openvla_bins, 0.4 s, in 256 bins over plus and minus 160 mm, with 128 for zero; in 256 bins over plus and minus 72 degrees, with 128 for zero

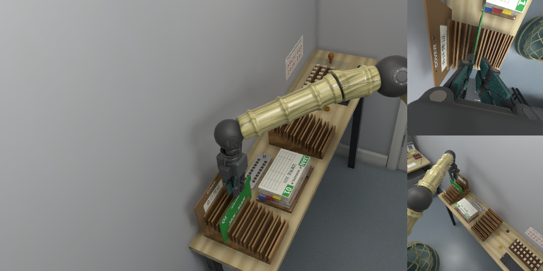R 102 168 1346, 13 74 66, 81 31 -50, 15. Base. Camera 1317, -17 -70 -70

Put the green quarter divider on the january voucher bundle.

124 138 134 131 125 122 34 128 128 128
